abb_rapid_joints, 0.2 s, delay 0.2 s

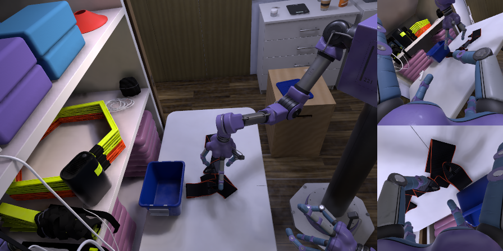R joints 30 5 84 44 -128 74, 683 -330 139, 19 -11 -97, 83 -51 22, 79, tips 0 -56 179, 146 0 158, 0 43 179, -146 0 158. L joints 16 12 81 121 -88 43, 658 106 234, 32 -94 -7, -93 -33 15, 78, tips 0 56 179, 146 0 157, 0 -42 179, -146 0 157. Camera 1078 303 1140, -30 -66 -69, -83 54 -15
T_ROB_R: MoveAbsJ [29.8,5.4,83.6,44.3,-127.9,74.5], vmax, fine, tool0;
T_ROB_R: g_MoveTo 78.6;
T_ROB_R: Set_thumb [0.0,-55.6,179.3];
T_ROB_R: Set_index [146.1,0.0,157.6];
T_ROB_R: Set_middle [0.0,42.6,179.5];
T_ROB_R: Set_ring [-146.1,0.0,157.6];
T_ROB_L: MoveAbsJ [16.2,12.2,80.6,121.2,-87.6,42.9], vmax, fine, tool0;
T_ROB_L: g_MoveTo 78.2;
T_ROB_L: Set_thumb [0.0,55.6,179.3];
T_ROB_L: Set_index [146.3,0.0,157.3];
T_ROB_L: Set_middle [0.0,-42.2,179.3];
T_ROB_L: Set_ring [-146.3,0.0,157.3];

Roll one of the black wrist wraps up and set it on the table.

T_ROB_R: MoveAbsJ [34.8,5.8,74.8,49.3,-131.2,78.1], vmax, fine, tool0;
T_ROB_R: g_MoveTo 47.0;
T_ROB_R: Set_thumb [0.0,-35.2,178.9];
T_ROB_R: Set_index [145.5,0.0,157.4];
T_ROB_R: Set_middle [0.0,30.1,178.5];
T_ROB_R: Set_ring [-145.5,0.0,157.4];
T_ROB_L: MoveAbsJ [20.5,8.5,67.4,136.8,-99.4,28.2], vmax, fine, tool0;
T_ROB_L: g_MoveTo 45.8;
T_ROB_L: Set_thumb [0.0,34.2,178.3];
T_ROB_L: Set_index [146.2,0.0,157.4];
T_ROB_L: Set_middle [0.0,-29.1,179.3];
